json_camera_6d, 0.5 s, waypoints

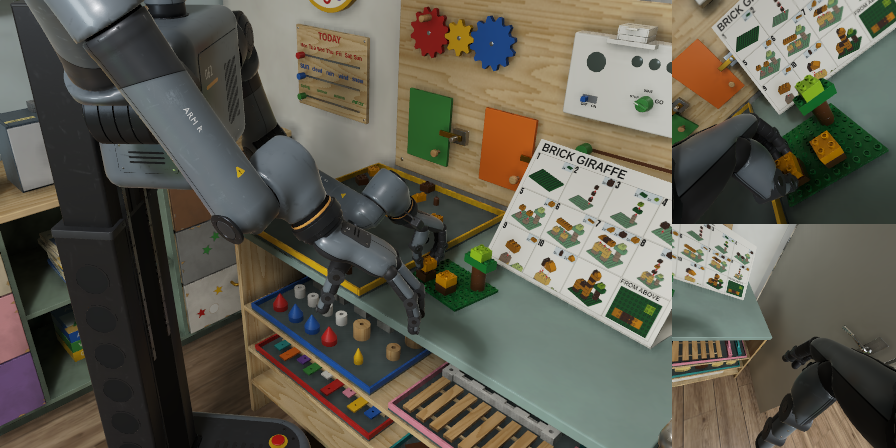R 42 110 817, 1 88 47, 99 4 -11, 96, tips 17 -13 122, 29 106 123, 6 107 125, -18 107 121. L 203 79 1374, 4 89 46, -81 30 -51, 25, tips 16 -24 123, 25 -65 125, 6 -66 124, -14 -43 56. Base. Camera 1464, -1 -89 -47
{"right": {"position": [0.042, 0.110, 0.817], "rotation": [0.117, -0.464, 0.878, 0.993, 0.044, -0.109], "gripper": 0.096, "thumb": [0.017, -0.013, 0.122], "index": [0.029, 0.106, 0.123], "middle": [0.006, 0.107, 0.125], "ring": [-0.018, 0.107, 0.121]}, "left": {"position": [0.203, 0.079, 1.374], "rotation": [0.589, 0.351, -0.728, -0.807, 0.302, -0.507], "gripper": 0.025, "thumb": [0.016, -0.024, 0.123], "index": [0.025, -0.065, 0.125], "middle": [0.006, -0.066, 0.124], "ring": [-0.014, -0.043, 0.056]}, "base": [0.000, 0.000, 0.000]}

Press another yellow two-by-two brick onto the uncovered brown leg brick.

{"right": {"position": [0.042, 0.110, 0.817], "rotation": [0.117, -0.464, 0.878, 0.993, 0.044, -0.109], "gripper": 0.096, "thumb": [0.017, -0.013, 0.122], "index": [0.029, 0.106, 0.124], "middle": [0.006, 0.107, 0.125], "ring": [-0.018, 0.107, 0.121]}, "left": {"position": [0.202, 0.093, 1.381], "rotation": [0.589, 0.351, -0.728, -0.807, 0.302, -0.507], "gripper": 0.010, "thumb": [0.022, -0.065, 0.105], "index": [0.023, -0.043, 0.116], "middle": [0.006, -0.046, 0.115], "ring": [-0.013, -0.043, 0.056]}, "base": [0.000, 0.000, 0.000]}
